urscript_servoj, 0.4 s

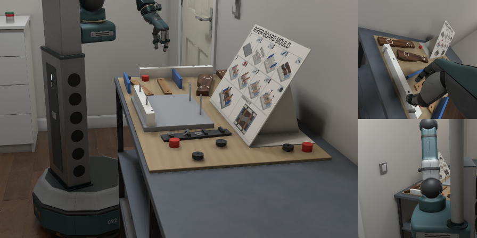R joints 84 19 120 4 0, 126 -516 996, -1 0 -100, 10 -99 0, 24, tips 15 20 124, 15 74 126, 7 43 74. Torso joints 655. Base. Camera -911 -2240 1405, 52 79 -34, 84 -54 2
servoj([1.4728, 0.3306, 2.0945, 0.0710, -0.0077])
rq_move(192)
set_thumb([0.015, 0.020, 0.124])
set_index([0.015, 0.074, 0.126])
set_middle([0.007, 0.043, 0.074])
set_torso([0.655])
set_base([0.000, 0.000, 0.0000])

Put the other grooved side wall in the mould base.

servoj([1.4748, 0.3314, 2.0937, 0.0710, -0.0092])
set_index([0.015, 0.073, 0.126])
set_middle([0.006, 0.043, 0.074])
set_base([0.091, -0.008, -0.1850])
